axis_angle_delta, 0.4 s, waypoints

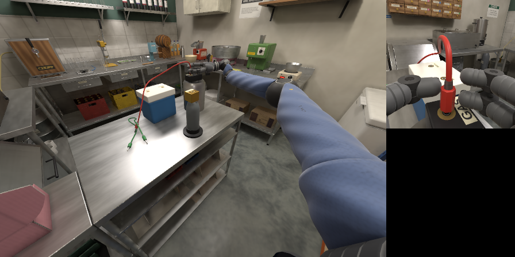R 1057 -173 1134, -4 100 -7, 100 4 1, 20, tips 0 -22 159, 15 20 160, -15 21 160. Base. Camera 143 -23 1343, 78 -16 -60, -20 -98 0

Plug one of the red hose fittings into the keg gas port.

position: 0.0 0.0 0.4; rotation: -0.60 0.74 0.32 0.1; gripper: 2.3; thumb: 0.0 -0.2 0.0; index: 0.0 0.2 0.0; middle: 0.0 0.2 0.0
base: 0.0 0.0 0.0
